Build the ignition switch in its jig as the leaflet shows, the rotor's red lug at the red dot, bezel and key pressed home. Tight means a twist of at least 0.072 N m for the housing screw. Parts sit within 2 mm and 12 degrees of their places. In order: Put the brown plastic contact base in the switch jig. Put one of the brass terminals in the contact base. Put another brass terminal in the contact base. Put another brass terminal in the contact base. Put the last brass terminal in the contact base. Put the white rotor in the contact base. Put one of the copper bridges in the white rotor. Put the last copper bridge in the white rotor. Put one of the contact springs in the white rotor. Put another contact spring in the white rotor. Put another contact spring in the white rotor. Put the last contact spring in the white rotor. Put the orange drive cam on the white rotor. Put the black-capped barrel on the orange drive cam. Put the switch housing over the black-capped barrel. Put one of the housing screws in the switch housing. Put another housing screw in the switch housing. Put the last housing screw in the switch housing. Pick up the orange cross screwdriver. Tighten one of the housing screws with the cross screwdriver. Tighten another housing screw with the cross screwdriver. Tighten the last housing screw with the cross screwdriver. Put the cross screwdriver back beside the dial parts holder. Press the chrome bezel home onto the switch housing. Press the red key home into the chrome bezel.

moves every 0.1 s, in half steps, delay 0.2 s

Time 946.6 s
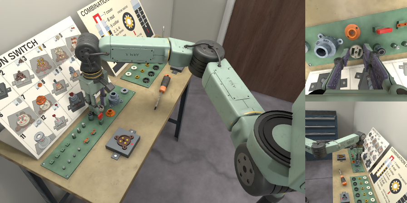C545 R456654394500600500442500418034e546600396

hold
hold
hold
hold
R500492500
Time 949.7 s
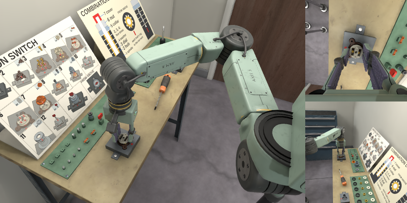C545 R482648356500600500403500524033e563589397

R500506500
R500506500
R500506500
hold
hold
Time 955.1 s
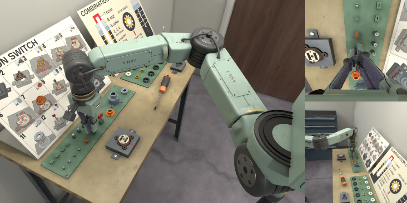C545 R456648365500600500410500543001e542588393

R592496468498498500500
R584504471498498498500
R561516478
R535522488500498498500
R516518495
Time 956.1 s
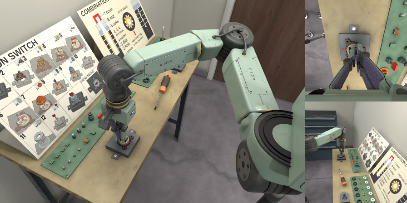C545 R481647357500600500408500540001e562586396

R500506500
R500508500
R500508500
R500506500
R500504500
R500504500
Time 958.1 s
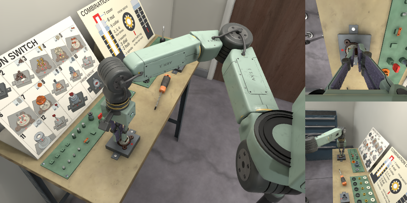C545 R480648357500600500409500541008e562586396

R418478501
R398494500500502500500
R394514501500504500500
R408528500
R436538500
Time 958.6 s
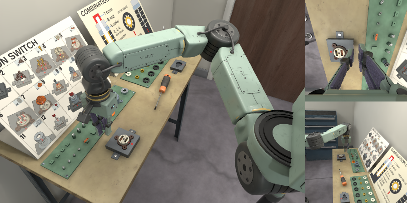C545 R465641357500600500409500542012e548584394

R466540500
R490528501
R498512502
R500502500
hold
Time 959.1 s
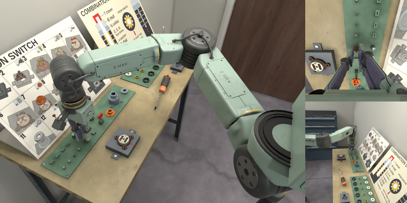C545 R451649357501600500410501543012e535588391

hold
R500506500
R500512500
R500516500
R500514500
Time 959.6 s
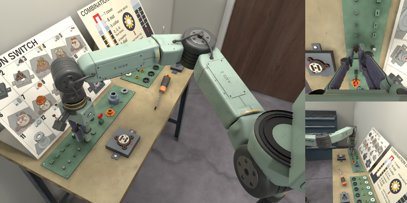C545 R451650357500600500410500543012e535588391

R500508500
R500504500
hold
hold
hold
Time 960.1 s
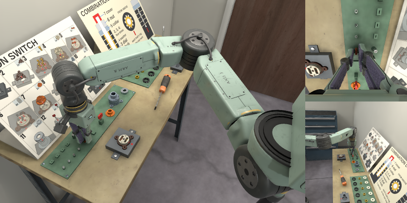C545 R451653357500600500410500543012e535589391

R500500500500500500488
hold
hold
hold
hold
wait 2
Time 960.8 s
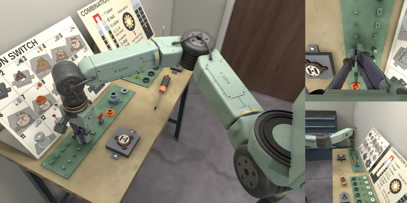C545 R451653357500600500410500543002e535589391

hold
hold
hold
R500488500
R500476500500504500500
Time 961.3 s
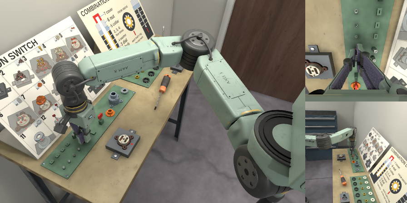C545 R451653357500600500410500543001e535589391

R508464500500526500500
R518460499500552500500
R528468498500572500500
R532480498500580500500
R532490498498584500500
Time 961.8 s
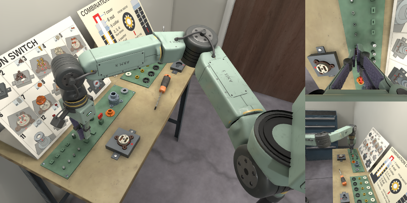C545 R453646357500600500419500558001e537585391

R530494498498582500500
R530498498500584500500
R528500498500584498500e525506509
R528500498500584500500e523514511
R526500498498584500500
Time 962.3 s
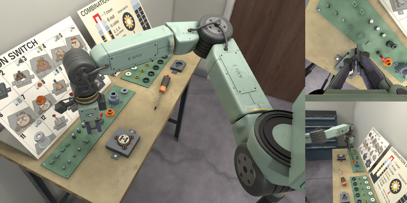C545 R461643357500600500479500598001e545578391

R528500498500584500500e522500505
R528500498500584498500e522508507
R526502498500584498500e526496504
R526500498498584500500e526488500
R528500498500586500500e526504506
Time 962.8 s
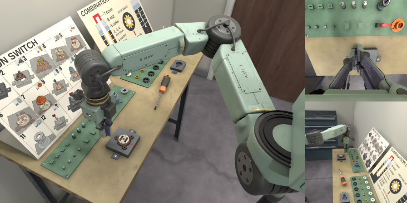C545 R468643356500600500552500586001e551580393

R528500498500586500500e528504506
R530500498500584498500e528490500
R532500498500586498500e530504506
R536502498500586500500e532508506
R536506498500582500500
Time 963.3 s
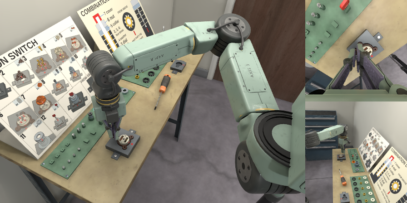C545 R475643356500600500596500527001e557578393

R532514498500568500500
R526520498498552500500
R516518499498530500500
R506508500500512500500
hold
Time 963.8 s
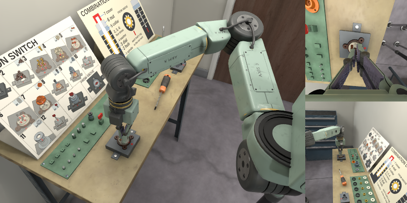C545 R484646355500600500592500461001e566577393

hold
hold
R500502502
R498506502
R498508500
R500506500
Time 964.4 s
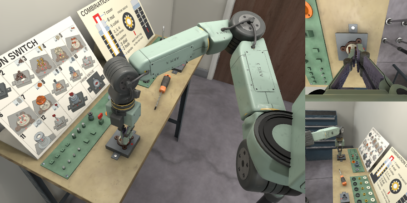C545 R484647355500600500591500459001e566577393

R500504500
R500504500
R500504500
R500504500
hold
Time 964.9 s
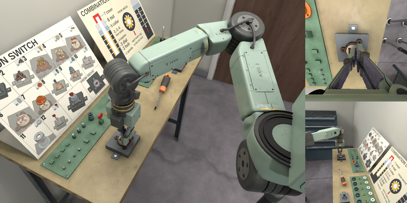C545 R484649355500600500591500459001e566577394

hold
R500500500
R500498500500500500510
R500498500500500500503
hold
hold
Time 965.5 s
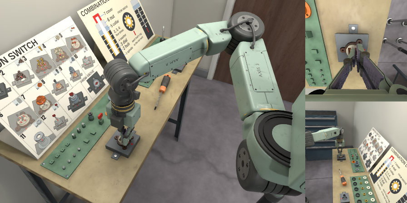C545 R484649355500600500591500459001e566577394

hold
hold
hold
R500488500
R498476498500498500500
R481466489500494500500
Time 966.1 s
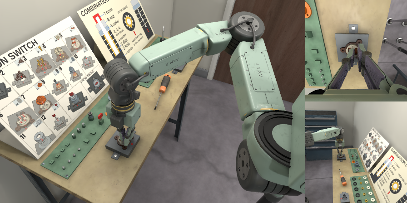C545 R484648355500600500591500459008e566577394

R458466477500490500507
R432478462500482500500
R411492451500474500500e393508489
R400500446500466500500
R400500446500464500500
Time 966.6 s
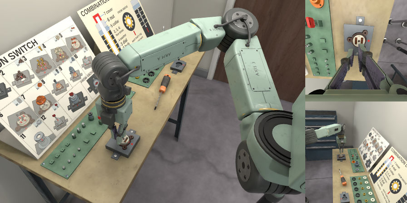C545 R476641351500600500594500466014e557574392

R400500446500462500500
R402504446500464502500
R411516451500468502500
R423528459500476502500
R450538475500484502500
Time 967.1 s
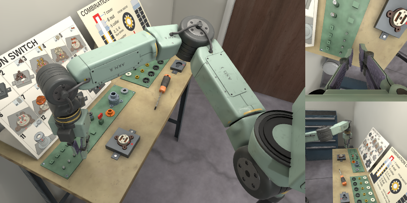C545 R451642337501600500600499496015e527578384

R475540486500490502500
R492528497
hold
hold
hold
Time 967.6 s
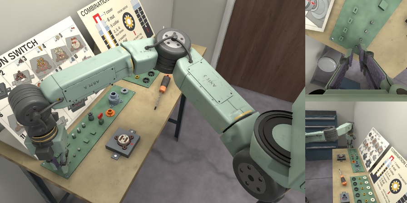C545 R439650330501600500599499510015e515583379

R500506500
R500512500
R500514500
R500510500
R500506500
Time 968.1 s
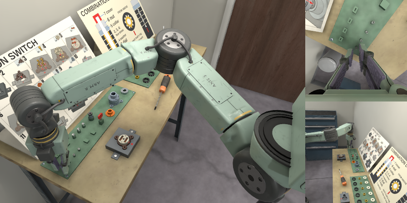C545 R439651331500600500599500510015e515584379

R500504500
hold
hold
hold
R502500500500500500485
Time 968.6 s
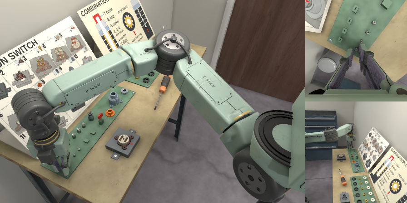C545 R439653331500600500599500510015e515585379

hold
R500500500
hold
hold
hold
hold
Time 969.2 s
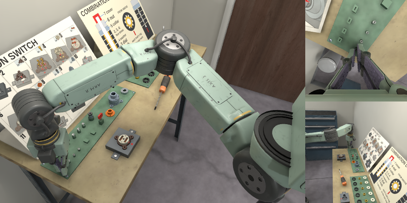C545 R439653331500600500599500510004e515585379

hold
hold
hold
R500488500
R502476502
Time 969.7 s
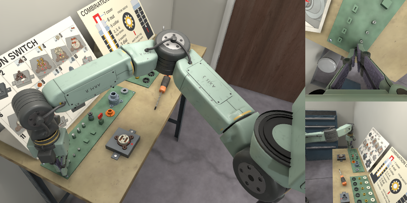C545 R439653331500600500599500510004e515585379

R514458507500506500500
R531454516500512500500
R558464532500518500500e560480530
R583480547500526500500
R596494554500534498500
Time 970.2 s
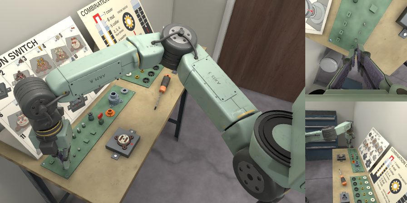C545 R444644333499600500600501505004e519581380

R600500556500538498500
R598500554498538498500
R598502554498536498500
R593502552500532498500
R581506545500524498500
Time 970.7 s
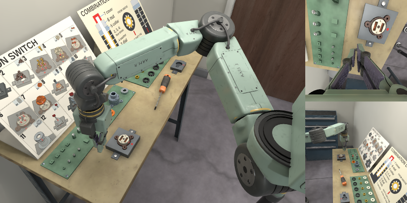C545 R468643346499600500597501474004e544576390

R560516532500516498500e569508508
R537522520500510498500e541514508
R515518509
hold
hold
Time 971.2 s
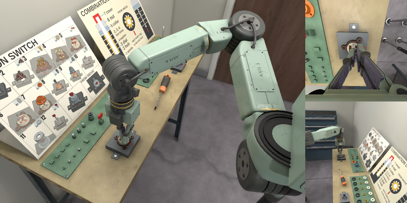C545 R484646355500600500591500459004e565576393

hold
R500500500
R500502500
R500506500
R500508500
R500508500
R500506500
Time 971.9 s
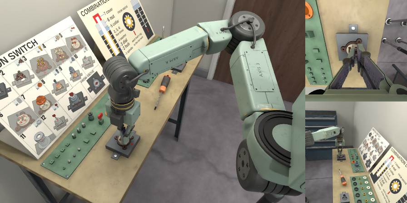C545 R484647355500600500591500459004e566577393

R500504500
R500504500
R500504500
R500504500
hold
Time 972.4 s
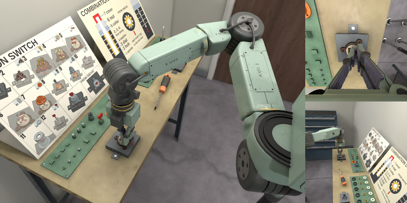C545 R484649355500600500591500459004e565577394

hold
R500502500
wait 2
R500500500
R500498500500500500510
R500498500500500500504
hold
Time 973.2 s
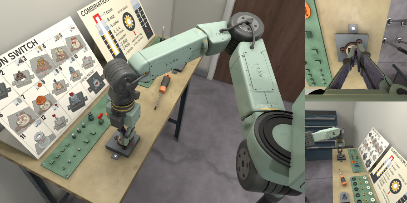C545 R484649355500600500591500459004e565577394

hold
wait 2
R500488500
R496476498
R480466497500498500500
R456468495500494500505
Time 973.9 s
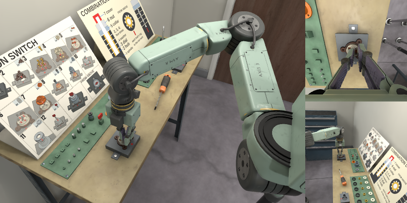C545 R484647355500600500591500459010e566577393

R425478491500486500500
R405492486500480500500
R393500483500478500500
R391504485500478502500
R401516486500478502500
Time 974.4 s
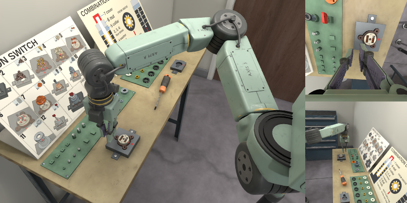C545 R468641353501600500595499469015e552575392

R417530489502482502500
R447540493502490502500e451532491
R474538498500494502500
R494526500
hold
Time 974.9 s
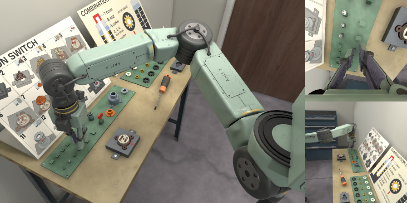C545 R448648350501600500598499483015e530581387

hold
R500500500
hold
R500506500
R500510500
R500514500
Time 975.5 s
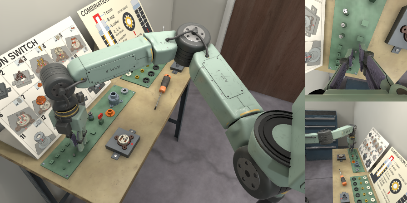C545 R447650350500600500599500484015e530583387

R500512500
R500508500
R500504500
hold
hold
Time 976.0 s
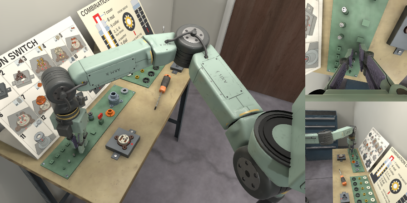C545 R447653350500600500599500484015e529584388

hold
R500500500500500500485
hold
hold
hold
hold
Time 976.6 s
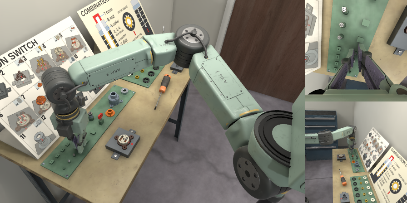C545 R447653350500600500599500484005e529584388

hold
hold
hold
hold
hold
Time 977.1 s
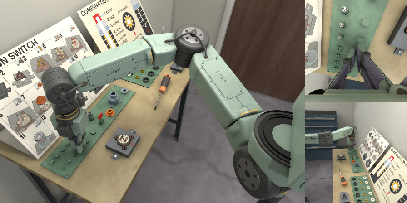C545 R447653350500600500599500484004e529584388

R500488500
R502474500
R514460503500504500500
R532456506500508500500
R563464508500512500500
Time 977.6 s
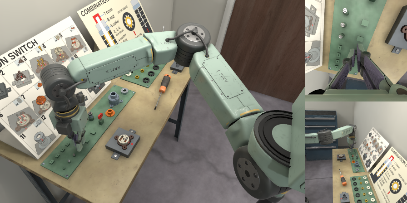C545 R448649350500600500599500483004e530583387

R589480513500518500500
R605492516500522500500
R605498516500524498500
R599504514500520498500
R587508511498516498500e583500509
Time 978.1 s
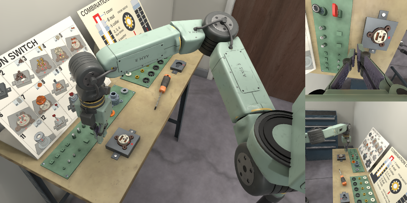C545 R467643353499600500595501469004e547576391

R561516508498512498500e559508506
R538522506e534510504
R518518503500502498500e512506501
Re502500500
hold
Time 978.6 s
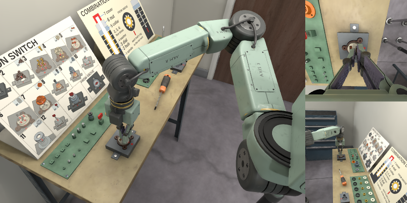C545 R484646355500600500591500459004e566576393

hold
hold
R500502500
R500506500500498500500
R500508500
R500508500
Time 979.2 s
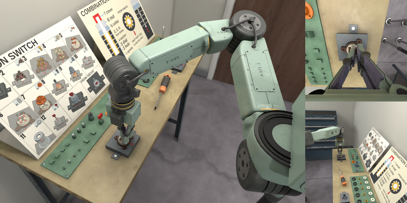C545 R484647355500600500591500459004e566576393

R500506500
R500504500
R498504500
R498504500
R500504500
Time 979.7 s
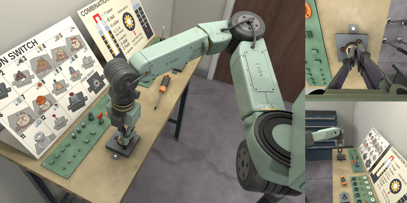C545 R484648355500600500591500460004e566577393

hold
hold
R500502500
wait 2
R500500500
R500498500500500500510
R500498500500500500504
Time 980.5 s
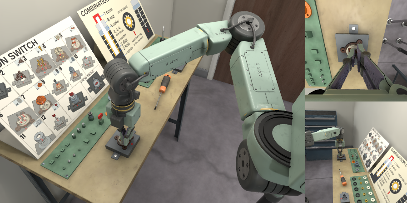C545 R484649355500600500591500460004e566577393

hold
hold
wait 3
R500488500
R498476498500496500500
R484468493500476500500
